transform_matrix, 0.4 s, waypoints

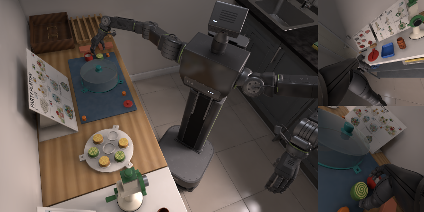R 38 -756 74, 0 0 -100, 95 -31 0, 60, tips 12 3 105, 20 76 105, 6 76 106, -8 34 55, -18 33 50. L 416 400 312, 0 0 -100, -100 0 0, 81, tips 13 10 103, 18 -89 104, 3 -90 105, -11 -90 102, -24 -88 86. Base. Camera 919 171 1062, -56 -28 -78, -52 85 8
right matrix: 0.307 0.952 0.002 0.038 0.952 -0.307 0.003 -0.756 0.003 0.001 -1.000 0.074; gripper: 0.060; thumb: 0.012 0.003 0.105; index: 0.020 0.076 0.105; middle: 0.006 0.076 0.106; ring: -0.008 0.034 0.055; little: -0.018 0.033 0.050
left matrix: 0.000 -1.000 -0.001 0.416 -1.000 0.000 0.000 0.400 0.000 0.001 -1.000 0.312; gripper: 0.081; thumb: 0.013 0.010 0.103; index: 0.018 -0.089 0.104; middle: 0.003 -0.090 0.105; ring: -0.011 -0.090 0.102; little: -0.024 -0.088 0.086
base: 0.000 0.000 0.000

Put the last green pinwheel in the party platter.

right matrix: 0.307 0.952 0.002 0.039 0.952 -0.307 0.003 -0.754 0.003 0.001 -1.000 0.047; thumb: 0.012 0.004 0.105; index: 0.020 0.075 0.105; middle: 0.005 0.075 0.106; little: -0.018 0.033 0.049
left matrix: 0.000 -1.000 -0.002 0.416 -1.000 0.000 -0.001 0.400 0.001 0.002 -1.000 0.312
